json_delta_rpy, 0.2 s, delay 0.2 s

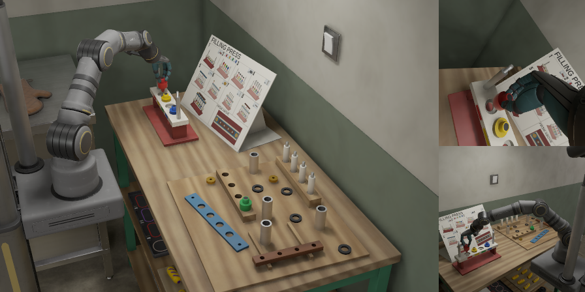R 461 467 157, 0 0 -100, 87 50 0, 13, tips 13 28 105, 18 54 105, 4 52 105. Base. Camera -32 -1399 1085, 30 79 -54, 93 -36 0

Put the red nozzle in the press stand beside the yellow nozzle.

{"arm": {"position": {"x": 0.0, "y": 0.3, "z": -0.3}, "grip": 0.00}}
